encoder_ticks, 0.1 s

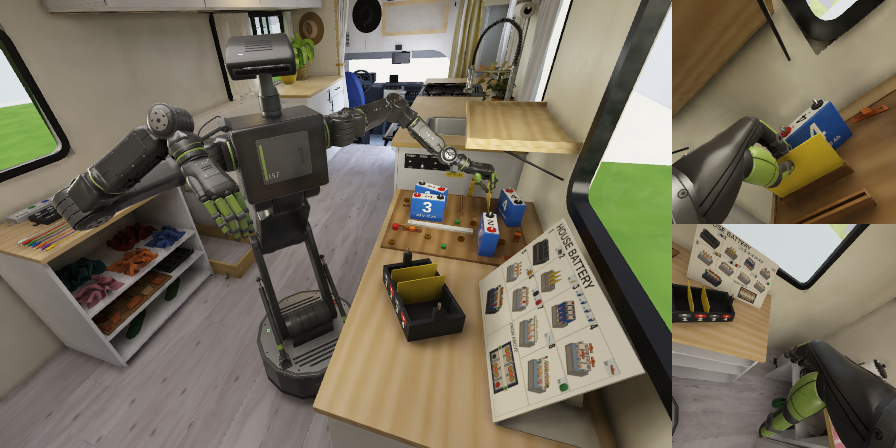R joints 86 62 -46 128 -91 95 -139, 380 -209 382, 0 -1 -100, 92 39 0, 96, tips 15 -12 123, 21 106 124, 4 106 125, -13 107 122, -28 104 102. L joints 84 115 -123 83 -43 -14 147, 236 787 106, 31 31 -90, -63 -64 -44, 0, tips 15 -38 124, 25 -50 125, 5 -51 125, -10 -42 57, -21 -40 52. Torso joints 454. Base. Camera 977 -226 726, -76 33 -56, 44 90 -7
3030,2759,1521,3510,1009,3133,462,96,15,-12,123,21,106,124,4,106,125,-13,107,122,-28,104,102,3004,3355,645,2990,1561,1889,3722,0,15,-38,124,25,-50,125,5,-51,125,-10,-42,57,-21,-40,52,454,0,0,2048

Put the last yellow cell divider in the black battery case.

3029,2760,1521,3510,1009,3132,460,96,15,-12,123,21,106,124,4,106,125,-13,107,122,-28,104,102,2874,3386,761,3079,1630,1881,3666,0,17,-58,116,21,-40,121,5,-41,120,-10,-42,57,-21,-41,51,454,0,0,2048
